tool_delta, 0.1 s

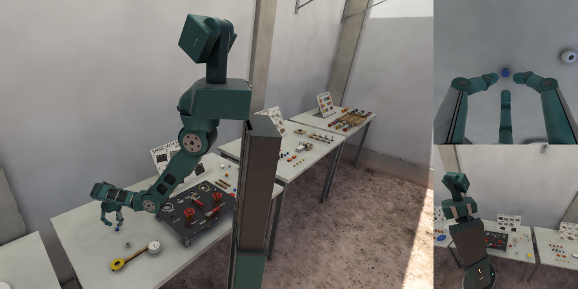R -468 842 876, 0 100 0, -7 0 -100, 29, tips 0 -23 152, 20 11 152, -20 11 153. Base. Camera 899, 2 42 91, 100 -4 0

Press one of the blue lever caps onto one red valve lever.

R500500505500500500501t500500500i500500501m500500500 B500500500
